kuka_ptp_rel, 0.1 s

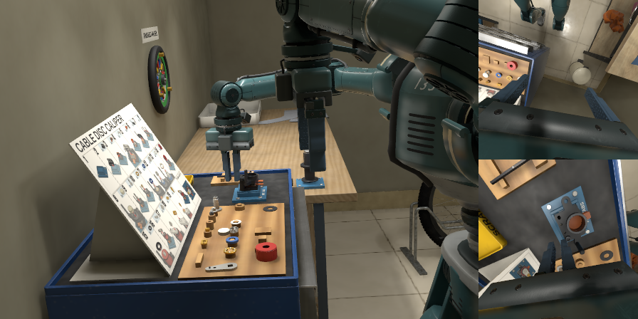R joints 88 69 -89 96 89 -89 -46, 457 -390 64, 1 0 -100, -96 28 0, 12. L joints 132 51 -98 120 -55 98 -110, 326 184 263, 0 0 -100, 0 100 0, 110. Torso joints 464. Base. Camera 420 953 466, 1 -97 -26, -100 1 -8

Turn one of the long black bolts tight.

R: PTP_REL {A1 -0.09, A2 0.49, A3 0.10, A4 -0.23, A5 -0.02, A6 -0.02, A7 -0.72}
R: GRIP(12.8)
L: PTP_REL {A1 -0.02, A2 0.05, A3 -0.01, A4 -0.01, A5 -0.02, A6 0.01, A7 -0.05}
